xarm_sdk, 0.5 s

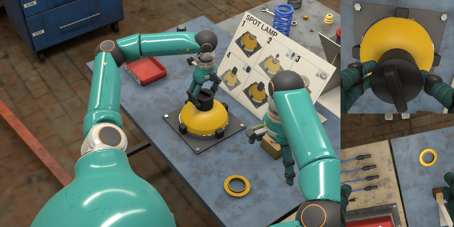R 440 -21 319, 0 0 -100, 0 100 0, 126, tips 0 -75 146, 12 74 147, -12 74 147. L 497 425 128, 0 0 -100, 98 19 0, 55, tips 0 37 145, 12 -36 146, -12 -36 146. Base. Camera -66 -562 1193, 28 65 -71, 90 -43 -3
right.set_servo_cartesian([439.7, -20.8, 318.9, 180.0, -0.1, 179.9])
right.set_gripper_position(850)
right.move_thumb(0.0, -74.9, 145.6)
right.move_index(11.5, 73.6, 146.7)
right.move_middle(-11.5, 73.6, 146.7)
left.set_servo_cartesian([497.4, 425.1, 127.8, -179.9, 0.2, 101.2])
left.set_gripper_position(374)
left.move_thumb(0.0, 36.5, 145.0)
left.move_index(11.5, -35.6, 146.3)
left.move_middle(-11.5, -36.4, 146.4)
base.move(0.0, 0.0, 0.0)

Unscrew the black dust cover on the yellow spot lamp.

right.set_servo_cartesian([439.2, -20.9, 319.6, 179.9, 0.0, 179.9])
left.set_servo_cartesian([496.7, 424.1, 130.1, -179.6, 1.0, 164.0])
left.set_gripper_position(276)
left.move_thumb(0.0, 11.4, 138.1)
left.move_index(11.5, -16.3, 142.3)
left.move_middle(-11.5, -16.0, 142.5)
base.move(-0.2, 0.1, 0.0)
